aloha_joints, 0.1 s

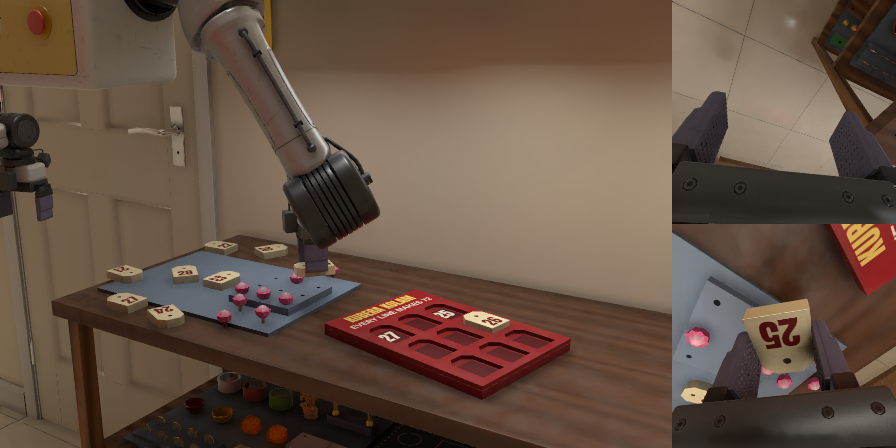R joints -11 41 -27 126 28 -97 86, 259 -275 95, -4 -6 -100, -70 -71 7, 47. L joints -37 19 22 131 28 -98 10, 180 400 118, 0 0 -100, 22 -98 0, 94. Torso joints 490. Camera -797 -981 499, 82 51 -26, 53 -85 -1
[-0.640, 0.337, 0.380, 2.281, 0.496, -1.715, 0.167, 1.00, -0.190, 0.721, -0.476, 2.195, 0.492, -1.693, 1.499, 0.50, 0.490]

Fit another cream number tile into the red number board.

[-0.641, 0.338, 0.380, 2.282, 0.496, -1.716, 0.168, 1.00, -0.244, 0.754, -0.311, 2.136, 0.577, -1.636, 1.596, 0.42, 0.490]
